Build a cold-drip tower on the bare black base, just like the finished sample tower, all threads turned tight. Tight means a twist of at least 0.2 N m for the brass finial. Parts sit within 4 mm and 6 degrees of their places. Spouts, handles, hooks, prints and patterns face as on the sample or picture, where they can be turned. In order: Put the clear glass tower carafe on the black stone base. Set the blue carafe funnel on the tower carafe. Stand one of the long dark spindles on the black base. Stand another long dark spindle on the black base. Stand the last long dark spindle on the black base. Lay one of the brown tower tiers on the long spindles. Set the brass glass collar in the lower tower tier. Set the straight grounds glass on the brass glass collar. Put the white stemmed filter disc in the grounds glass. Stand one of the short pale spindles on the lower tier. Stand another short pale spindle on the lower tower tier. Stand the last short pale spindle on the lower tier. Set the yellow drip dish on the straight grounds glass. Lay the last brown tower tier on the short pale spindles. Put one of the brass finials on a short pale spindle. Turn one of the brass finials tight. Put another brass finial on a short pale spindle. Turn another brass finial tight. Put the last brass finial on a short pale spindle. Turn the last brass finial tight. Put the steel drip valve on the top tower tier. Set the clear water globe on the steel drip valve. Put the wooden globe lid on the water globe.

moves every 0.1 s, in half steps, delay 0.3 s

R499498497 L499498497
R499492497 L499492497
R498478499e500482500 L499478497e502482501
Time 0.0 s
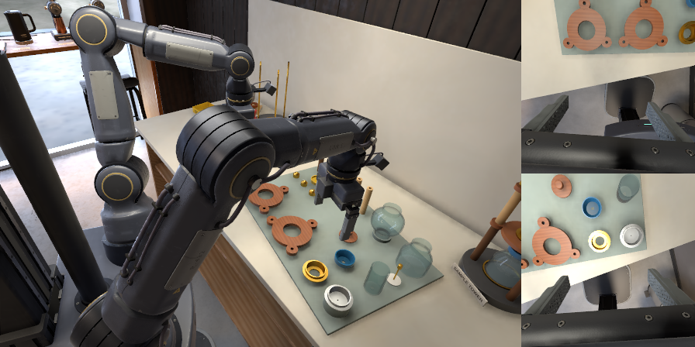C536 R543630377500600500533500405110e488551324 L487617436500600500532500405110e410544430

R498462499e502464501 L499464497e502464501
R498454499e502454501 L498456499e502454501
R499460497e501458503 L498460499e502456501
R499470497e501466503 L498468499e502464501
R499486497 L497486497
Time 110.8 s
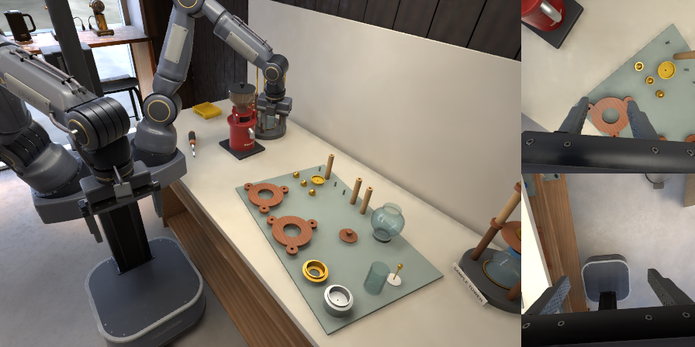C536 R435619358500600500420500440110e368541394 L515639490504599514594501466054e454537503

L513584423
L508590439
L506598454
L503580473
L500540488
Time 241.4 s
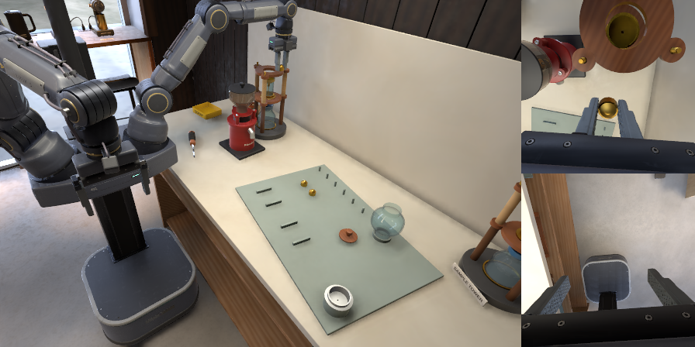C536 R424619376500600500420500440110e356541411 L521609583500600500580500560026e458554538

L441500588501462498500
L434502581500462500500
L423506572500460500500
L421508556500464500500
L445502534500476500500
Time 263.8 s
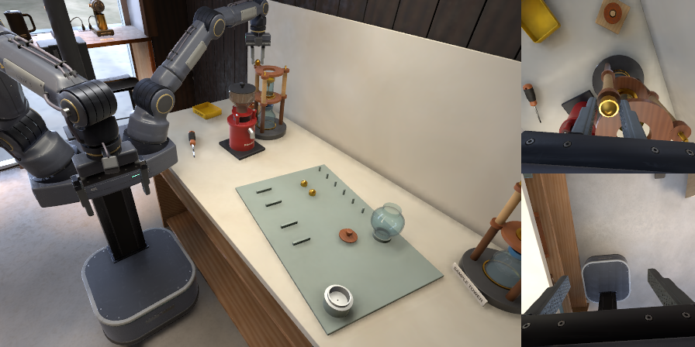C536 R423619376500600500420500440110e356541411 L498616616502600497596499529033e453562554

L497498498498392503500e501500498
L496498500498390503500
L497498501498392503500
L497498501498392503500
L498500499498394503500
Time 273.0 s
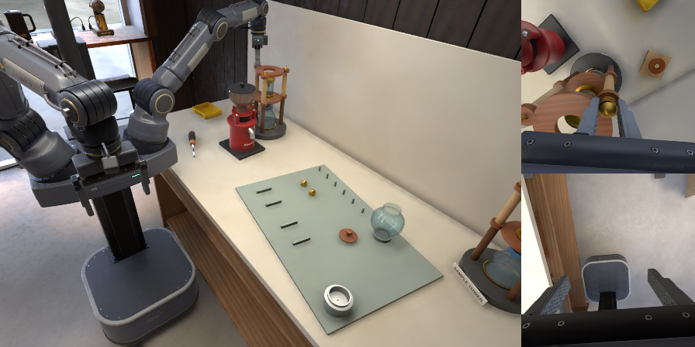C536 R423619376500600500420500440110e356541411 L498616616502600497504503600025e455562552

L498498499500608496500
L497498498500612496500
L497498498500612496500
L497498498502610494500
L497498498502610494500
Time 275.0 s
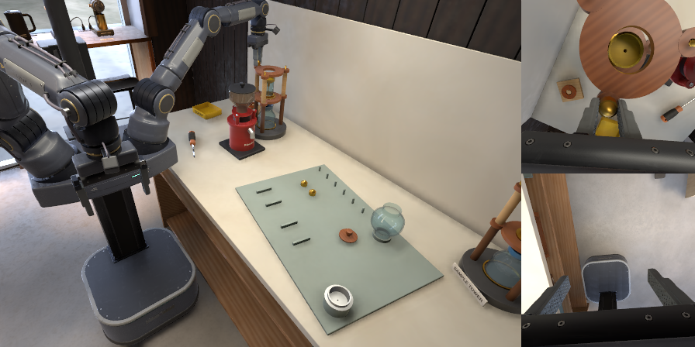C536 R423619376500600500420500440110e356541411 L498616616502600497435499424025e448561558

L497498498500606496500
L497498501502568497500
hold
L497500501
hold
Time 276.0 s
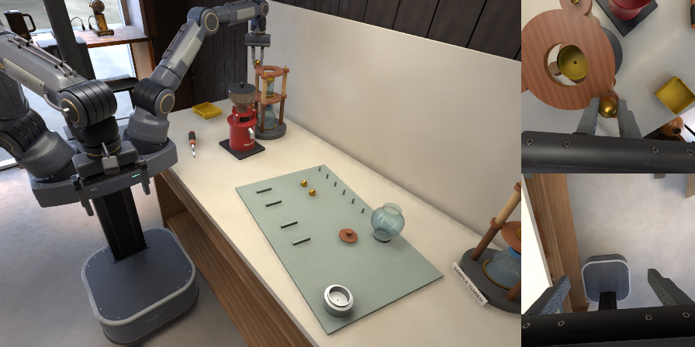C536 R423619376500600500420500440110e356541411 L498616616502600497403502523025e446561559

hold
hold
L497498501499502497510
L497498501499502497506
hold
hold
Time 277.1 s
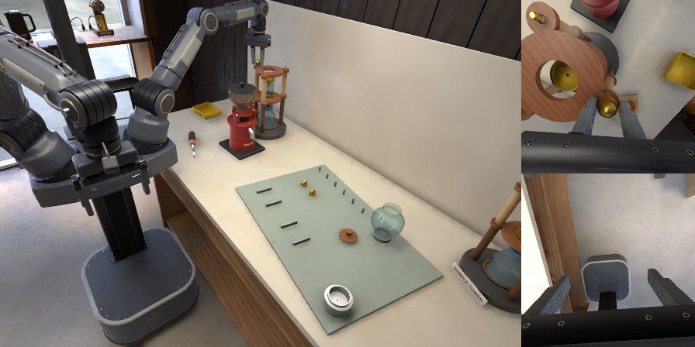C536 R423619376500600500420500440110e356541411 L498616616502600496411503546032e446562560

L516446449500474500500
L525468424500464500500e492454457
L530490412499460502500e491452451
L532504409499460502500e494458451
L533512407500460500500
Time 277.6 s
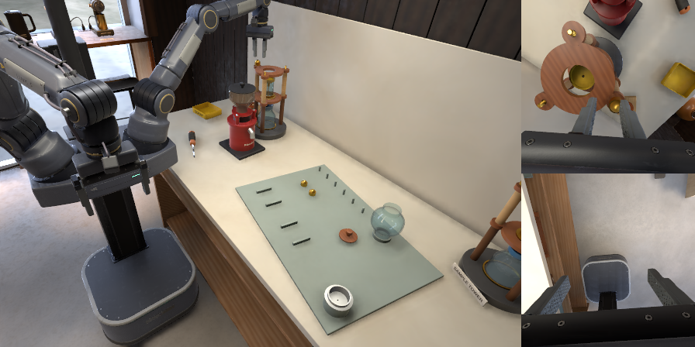C536 R423619376500600500420500440110e356541411 L502605607503600497405503530032e446556554

L532518409500460500500
L531518411499462502500
L532520409499460502500
L530522412500460500500
L528524411500460500510
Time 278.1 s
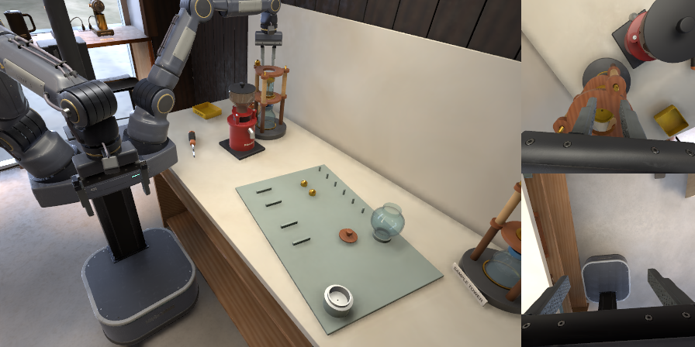C536 R423619375500600500420500440110e357541411 L511608582502600497400502495032e444546541

L530524412499462502500
L531526411499462502500
L530526412500460500500
L530526412500460500500
L531526411498460499500
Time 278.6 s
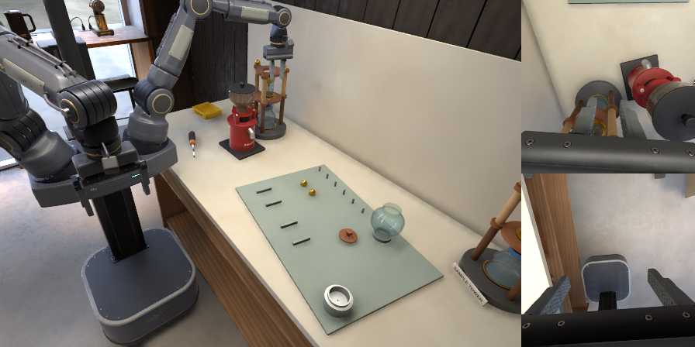C536 R424619375500600500420500440110e357541411 L520615559502600498408501460042e446544534

L532530413498460499500
L528532416500460500500
L529536414499460502500e535522494
L529538414499460502500
L529538419500462500500
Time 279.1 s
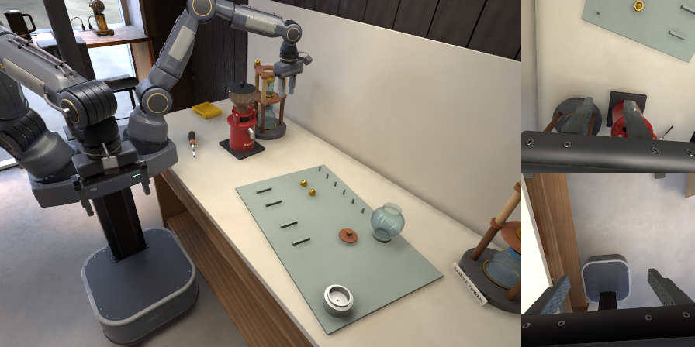C536 R424619376500600500420500440110e356541411 L529624536502600499429501430042e452546531

L529540419500462500500
L528546420500460500500
L528552420500460500500
L526556426500460500500
L525560428500460500500
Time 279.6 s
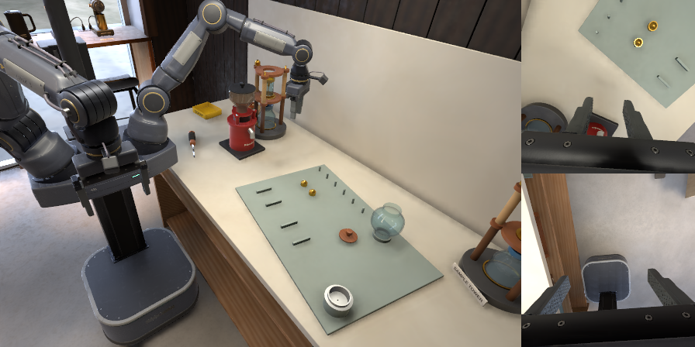C536 R424619375500600500420500440110e356541411 L538635513501600499458500409042e463553526

L522564436500460500500
L520572439500460500500
L516578449500462500500
L514586456498460499500e541554474
L509588468498460499500
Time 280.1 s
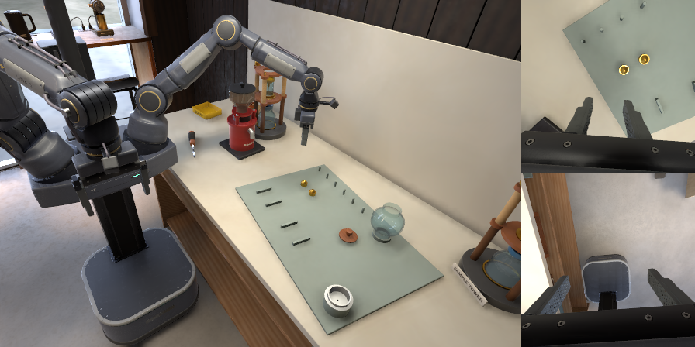C536 R424619375500600500420500440110e356541412 L544652495500600500493500400042e475563517

L504590479500462500500
L501574487500470500500
L500538496500484500500
hold
hold
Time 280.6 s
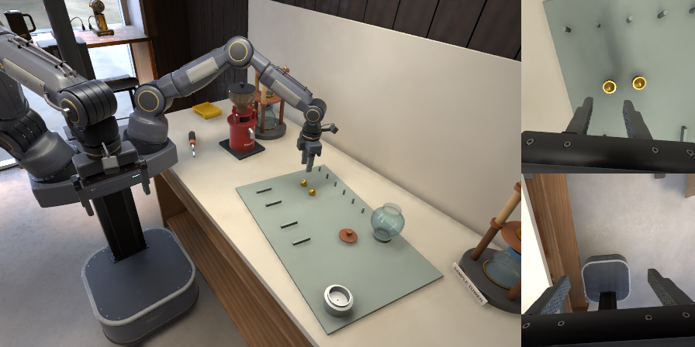C536 R424619375500600500420500440110e356541412 L547675487499600500526500403042e484576510

hold
hold
hold
L497496501
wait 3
L499540502
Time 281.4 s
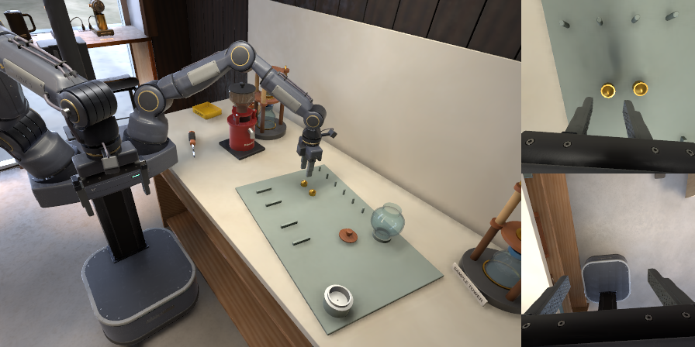C536 R424619375500600500420500440110e356541412 L548676487500600500528500404042e484577510

L499578502
L496582502
L497554501
L497526501
hold
hold
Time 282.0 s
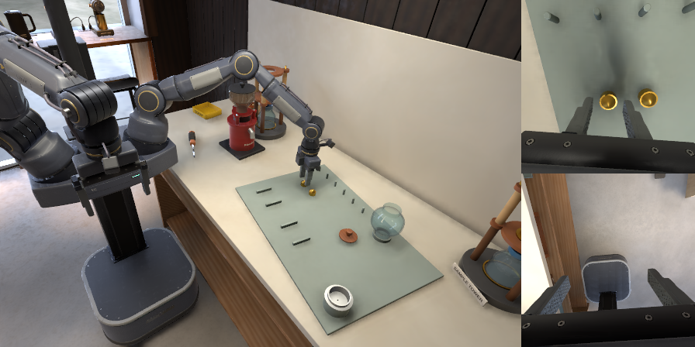C536 R424619375500600500420500440110e356541412 L548690487499600500528500404042e488586509

L497498501501500498460
L497498501500500500460
L497496501500500500460
hold
L497498501500500500473
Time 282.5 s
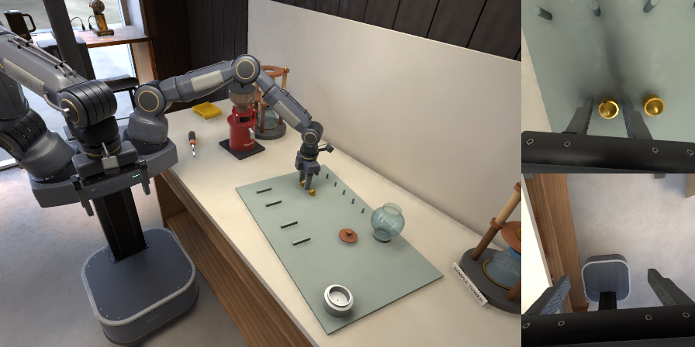C536 R424619375500600500420500440110e356541412 L548692487500600500528500404042e488587508

hold
L498492499
L498468499
L497446501
L497454501
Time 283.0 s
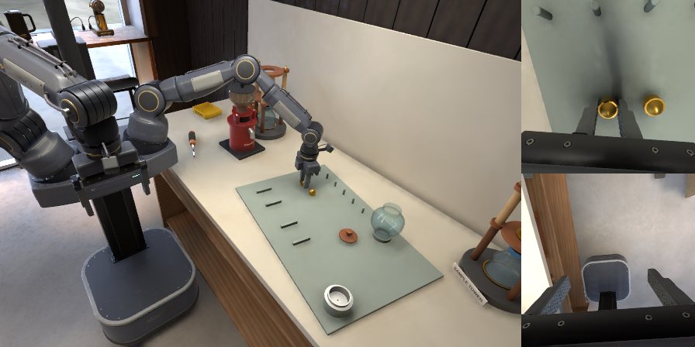C536 R424619375500600500420500440110e356541412 L548692487499600500528500404026e488587508

hold
hold
hold
L491472521501484498500
L485448542501468498500e480458528
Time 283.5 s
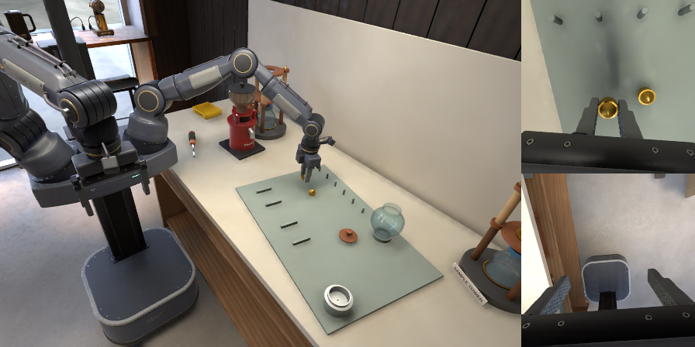C536 R424619375500600500420500440110e356541412 L548685487499600500528500404026e486582509

L482438555498462499500e474452533
L479442558500460500500e474454529
L481444555500462500500e473458523
L481444559500462500500
L481446559500462500500
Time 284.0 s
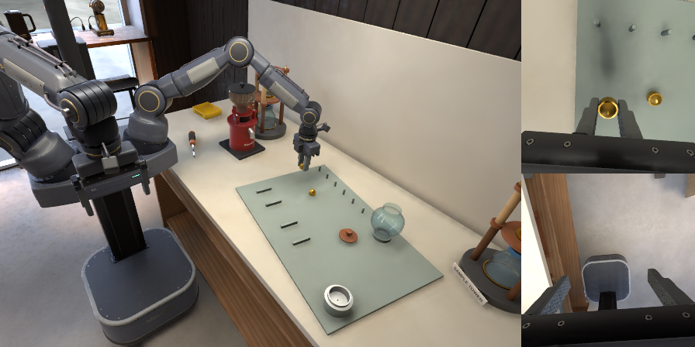C536 R423619376500600500420500440110e356541412 L545674497500600500551500414026e481572515

L482444557500462500500
L479444558500460500500
L479446558500460500500
L479446558500462500500
L482446557500462500500
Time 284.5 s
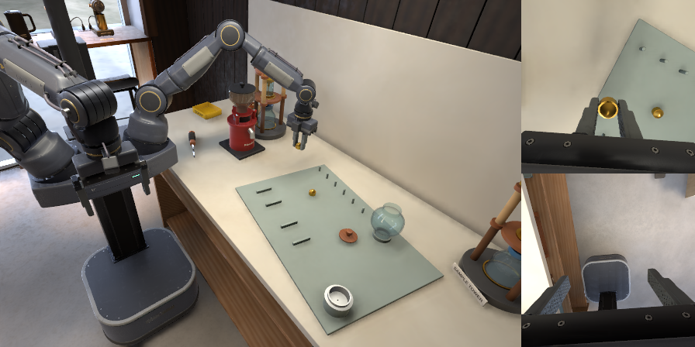C536 R424619375500600500420500440110e356541412 L540660513501600500578500438026e473561520

L482446557499462502500
L481446559500462500500
L481446559500462500500
L479446558500462500500
L479448558500462500500
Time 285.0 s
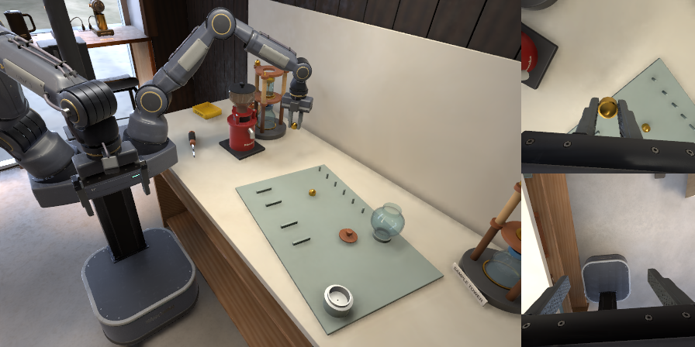C536 R424619376500600500420500440110e356541411 L536646528500600500595500469026e465554523

L477448559500462500500
L477448559500462500500
L475448560500462500500
L475452560500462500500
L473452561502462501500
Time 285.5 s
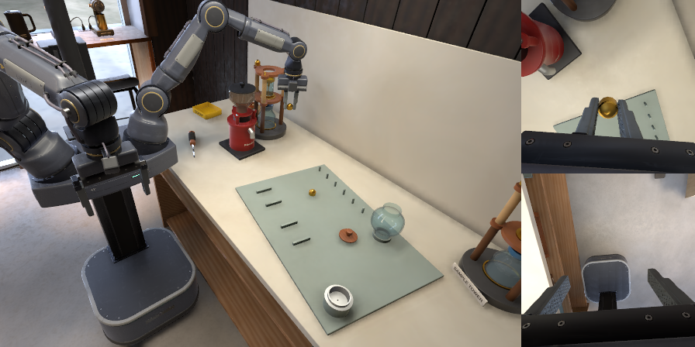C536 R424619375500600500420500440110e356541411 L531633544500600500600500504026e458549526

L471452560500462500500
L469454559500462500500
L466458561500462500500
L466460561500462500500
L460460562500460500500
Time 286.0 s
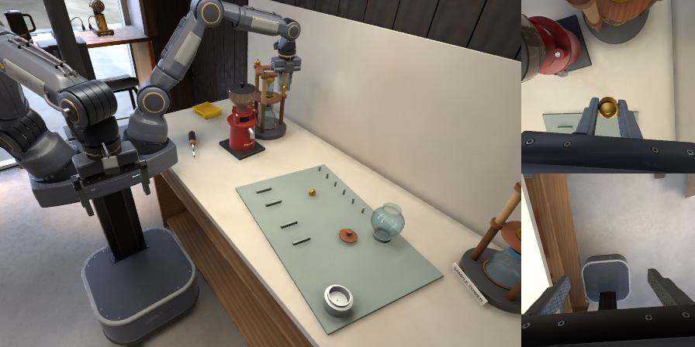C536 R423619375500600500420500440110e356541411 L524620559500600500592500538026e454546527

L457466560500462500500
L452472560500462500500
L448478559502462501500
L443484556502462501500e481492511
L443492549500464500500
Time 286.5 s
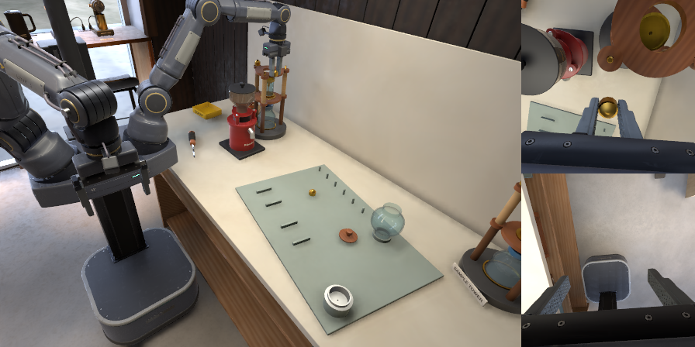C536 R423619376500600500420500440110e356541411 L514612575500600500573500568026e451545530

L462498530500478500500
hold
L497498501
hold
L497498501
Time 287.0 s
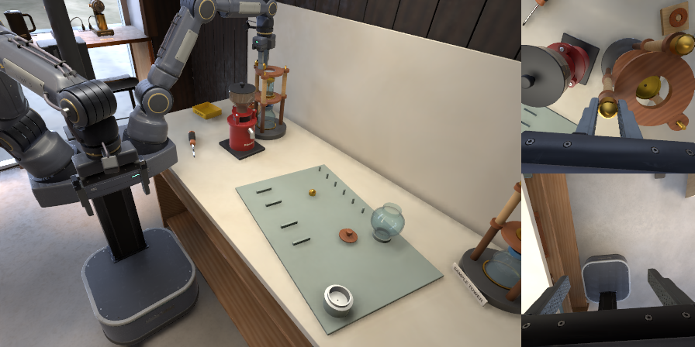C536 R423619376500600500420500440110e357541411 L504610585500600500555500584026e448544531

L505502496
L513508491
L512518493
L504522498
L497514501
L497506501
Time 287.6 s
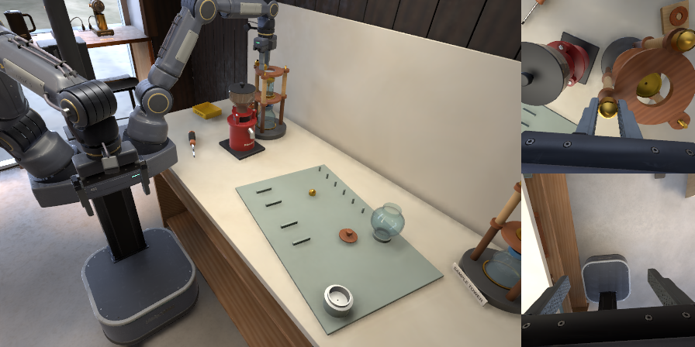C536 R424619375500600500420500440110e357541411 L506611584500600500555500583026e449545531

L497500501
L497500498
L497502501
L497504501
hold
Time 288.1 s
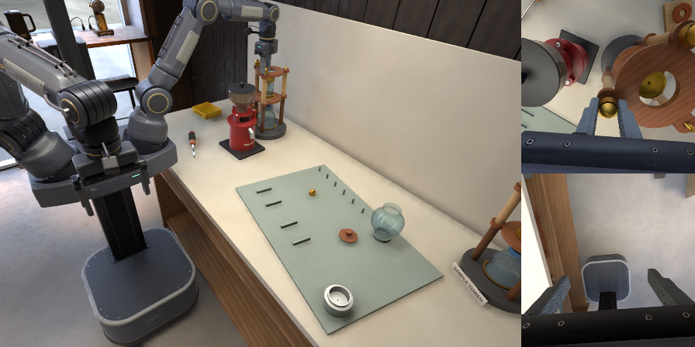C536 R423619376500600500420500440110e357541411 L507615584500600500555500583026e449545531

hold
hold
hold
L497498501501546498500
L497498501499592497500
L497498501498612499500
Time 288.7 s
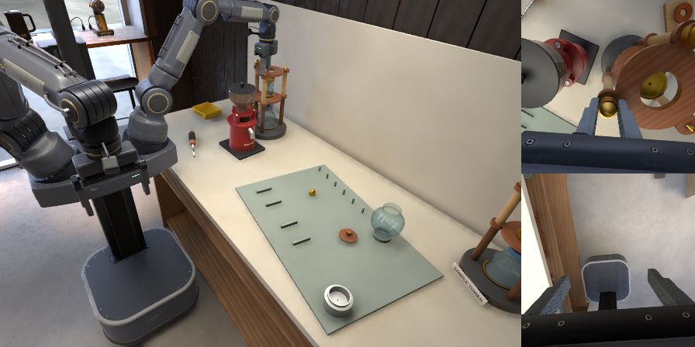C536 R423619375500600500420500440110e357541411 L506615584499600500555500583026e450545532

L496498502500612500500
L498498503500614500500
L499498502500614500500
L499498502500614500500
L499498502500616500500
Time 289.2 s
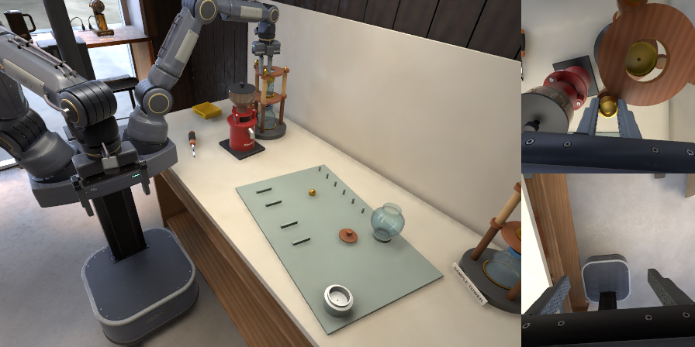C536 R423619375500600500420500440110e357541411 L507615584500600500599500515025e448545533

L499500502500614500500
L499500502500614500500
L499500502500614500500e492500512
L499500502500616500500
L499500502500616500500
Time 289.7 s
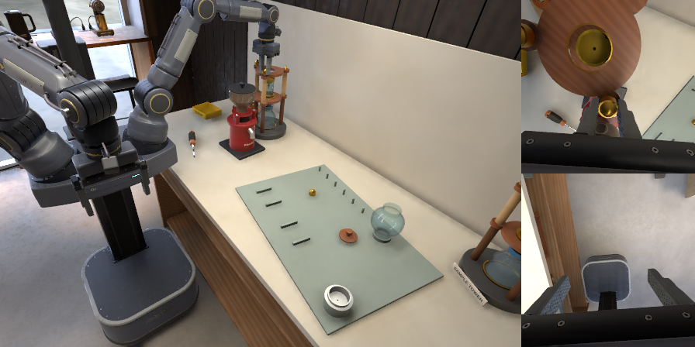C536 R423619375500600500420500440110e357541411 L506615584500600500562500422025e447545534

L499500502500614500500
L500500500500614500500
L500500500498616499500
L500500500498616499500
L500500500500616500500
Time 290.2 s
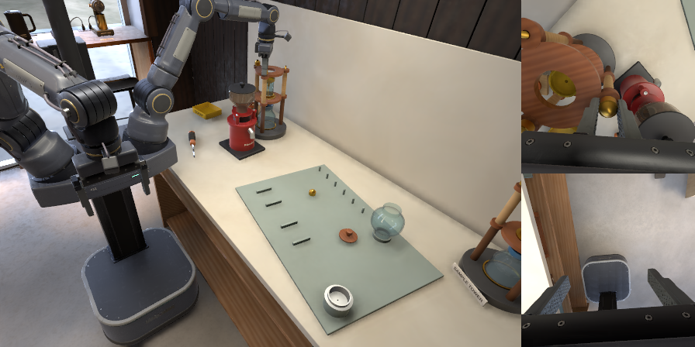C536 R423619376500600500420500440110e357541411 L506616584500600500464500407025e446544536

L500500500498616499500
L498500499498616499500
L498500499500616500500
L498500499500608500510e491502511
L498500499498568499508
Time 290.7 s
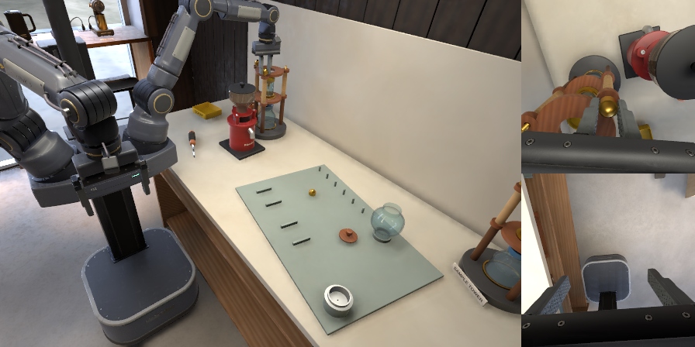C536 R423619376500600500420500440110e357541411 L506616584500600500401500484025e445544537

L498500499498526499500
hold
hold
hold
hold
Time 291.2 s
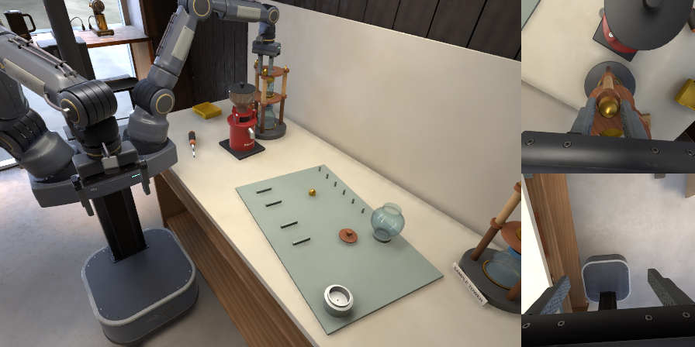C536 R424619376500600500420500440110e357541411 L507616584500600500411500545035e444545539

hold
hold
hold
L494498501
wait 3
L497498501500456500500
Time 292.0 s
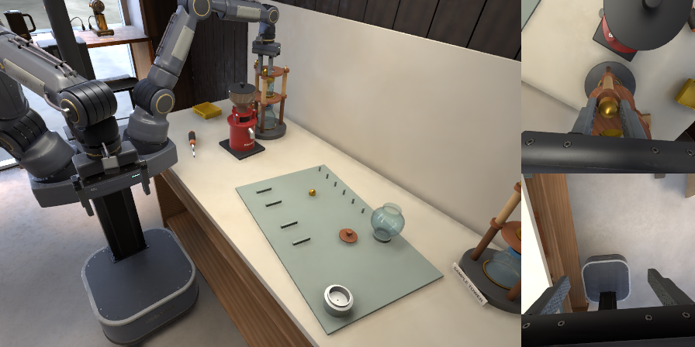C536 R423619375500600500420500440110e357541411 L506616584500600500411500545033e443545539

L497498501500412500500
L498498499500394500500
L497498501500394500500
L497498501500394500500
L497498501500394500500
L496498500500392500500
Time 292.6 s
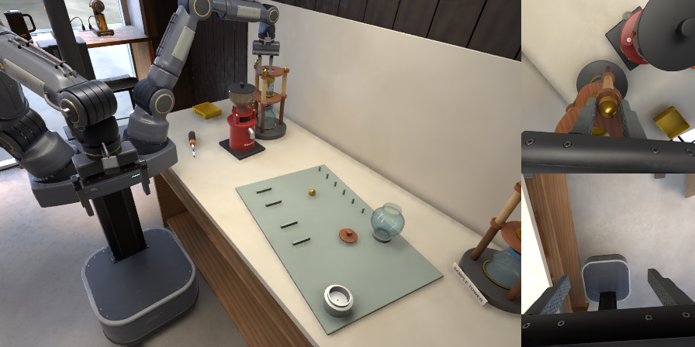C536 R424619375500600500420500440110e357541411 L507616584500600500401500487033e444544537

L496498500500392500500
L497498501500392500500
L497498501500390500500
L497498501500392500500
L497498501500392500500e502502501
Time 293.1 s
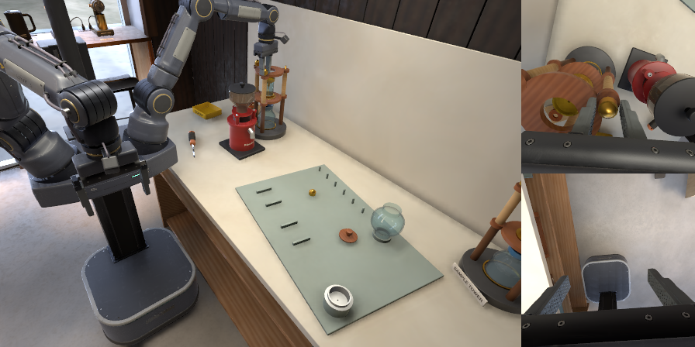C536 R423619375500600500420500440110e357541411 L506616584500600500456500410033e446544535

L497498501500392500500
L497498501500394500500
L498496499500392500500
L496498500500392500500
L496498500498392499500
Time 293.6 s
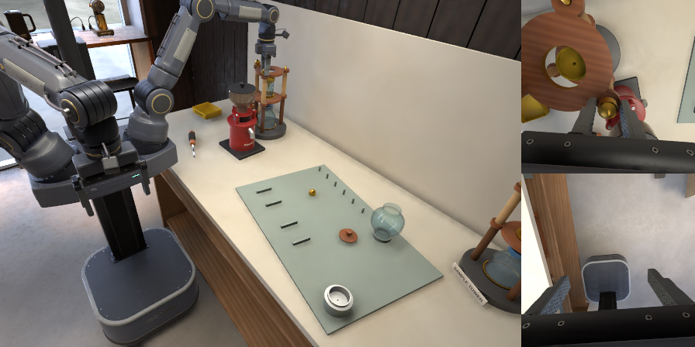C536 R423619376500600500420500440110e356541411 L507616584500600500550500413033e447544534

L497498501498392499500
L497498501500392500500
L498498499500394500500
L497496501500392500500
L497496501500392500500
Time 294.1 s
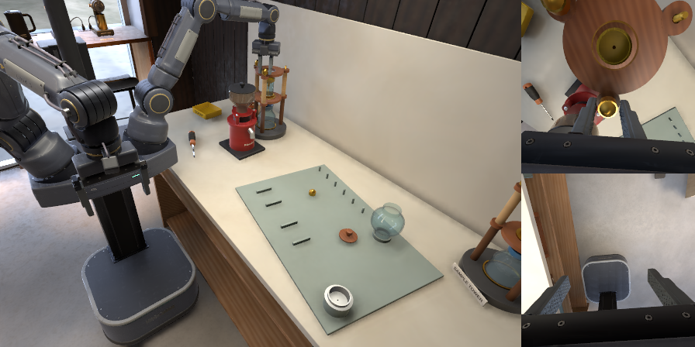C536 R423619376500600500420500440110e356541411 L507615584500600500600500493033e448545533

L497498501500392500500
L497498501500390500500e501500498
L497498501501392498500
L497496501501394498500
L497498498500394500500
